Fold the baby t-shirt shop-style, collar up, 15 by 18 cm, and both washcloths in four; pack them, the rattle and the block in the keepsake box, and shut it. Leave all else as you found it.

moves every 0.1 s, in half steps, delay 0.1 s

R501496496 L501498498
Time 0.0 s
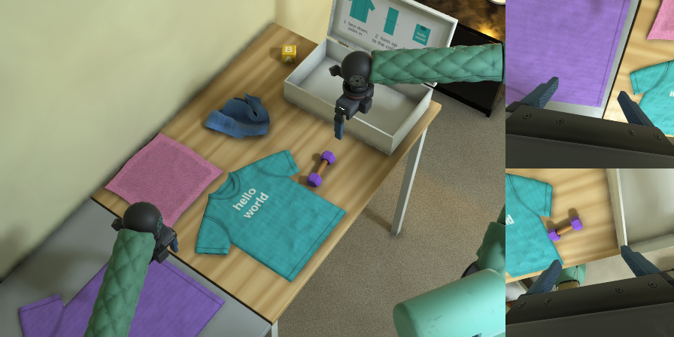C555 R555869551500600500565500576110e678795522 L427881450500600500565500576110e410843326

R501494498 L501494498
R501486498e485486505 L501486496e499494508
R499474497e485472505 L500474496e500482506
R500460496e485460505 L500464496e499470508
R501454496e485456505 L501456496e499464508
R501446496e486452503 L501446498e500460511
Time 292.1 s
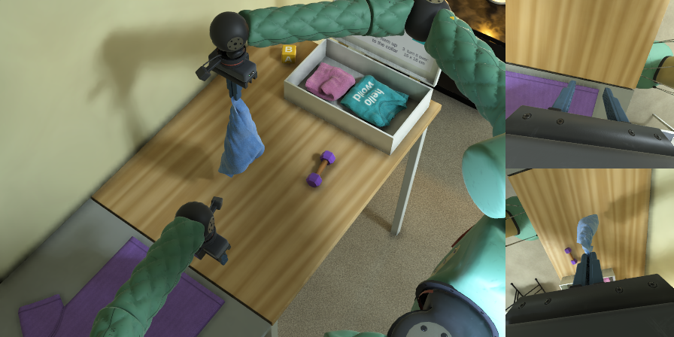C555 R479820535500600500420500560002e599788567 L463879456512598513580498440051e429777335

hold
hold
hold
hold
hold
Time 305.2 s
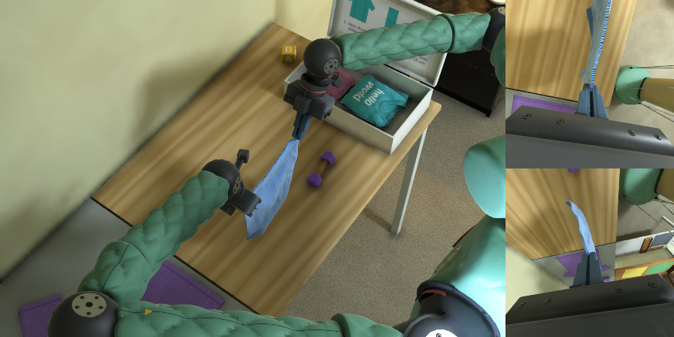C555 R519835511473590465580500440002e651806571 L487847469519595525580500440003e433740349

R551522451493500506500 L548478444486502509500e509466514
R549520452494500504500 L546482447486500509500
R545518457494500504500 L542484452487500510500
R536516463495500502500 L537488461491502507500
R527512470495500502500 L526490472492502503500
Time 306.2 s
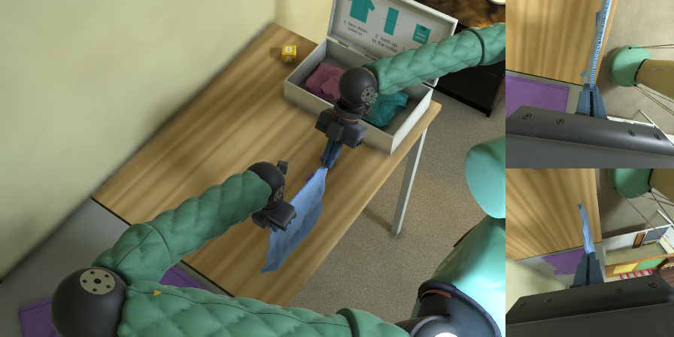C555 R534843497469586459580500440002e666810568 L501842454509599511580500440003e436729353

hold
hold
hold
R500498496 L499500497
R498498495 L498500495
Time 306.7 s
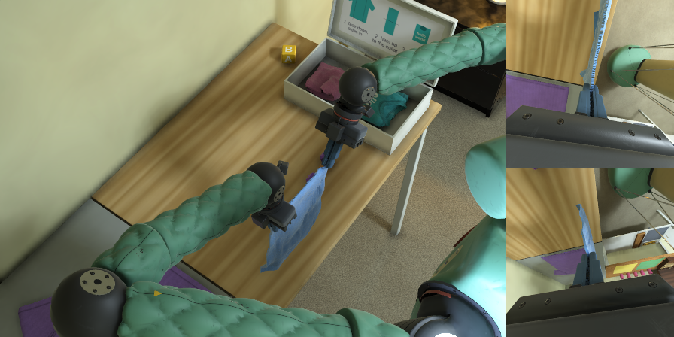C555 R534842497469586459580500440002e666810568 L501842454509599511580500440003e436729353

hold
hold
hold
hold
hold
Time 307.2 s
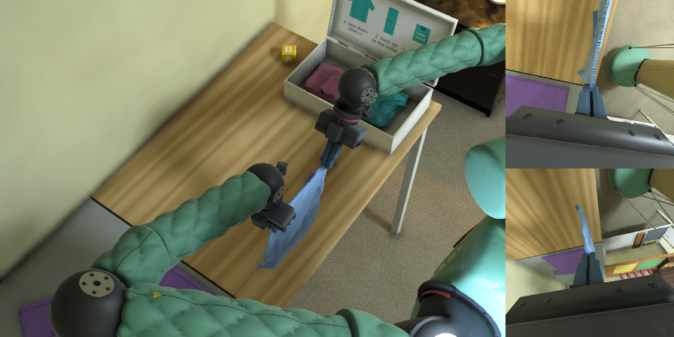C555 R534843497469586459580500440002e665810568 L501842453509599511580500440003e436729352

hold
hold
hold
R500496496
hold
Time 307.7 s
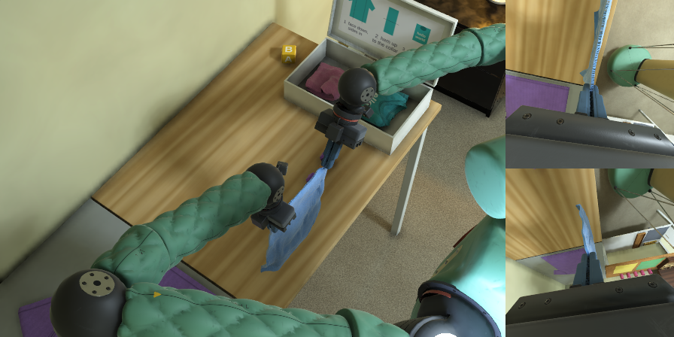C555 R533843497469586459580500440002e665810568 L501842453509599511580500440003e436729352

hold
hold
hold
hold
hold
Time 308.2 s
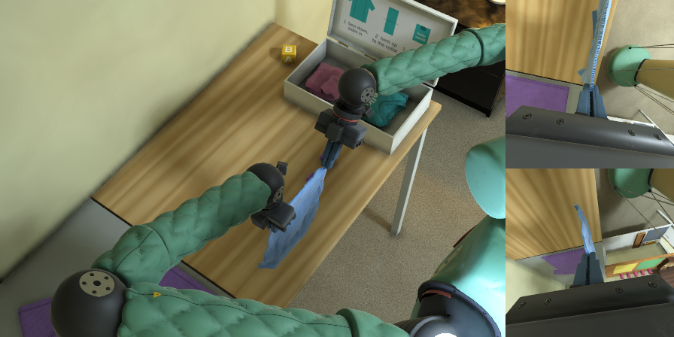C555 R533842496469586459580500440002e665810568 L501842453509599511580500440003e436729352

hold
hold
hold
hold
hold
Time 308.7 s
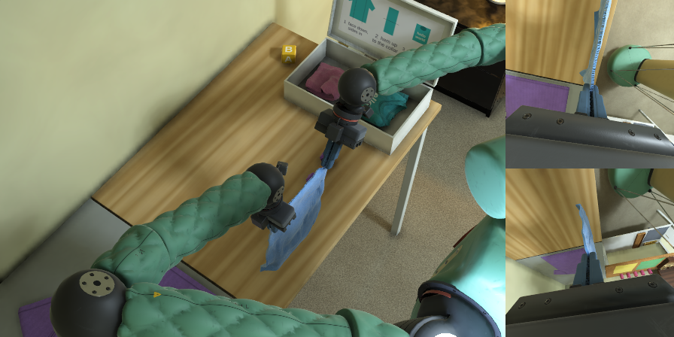C555 R533842496469586459580500440002e665810568 L501842453509599511580500440003e436729352

hold
hold
hold
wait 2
R496498500 L496498500
R489498506 L489498506
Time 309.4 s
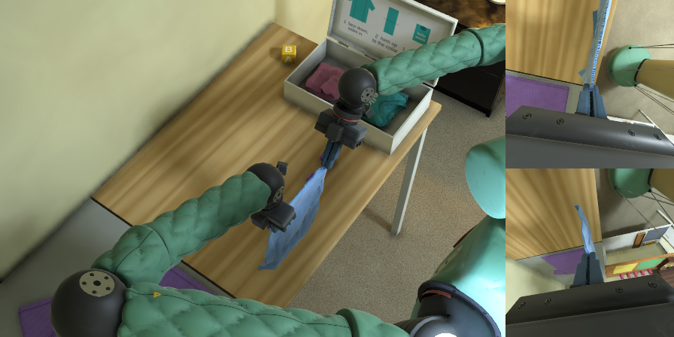C555 R533842497469586459580500440002e665810568 L501842454509599511580500440003e436729352

R477496515 L478498513
R468496522 L468498522
R453498531e460502504 L453498531e499510514
R444500538502500501500 L444500538e497510518
R437498546 L435500546e496514520
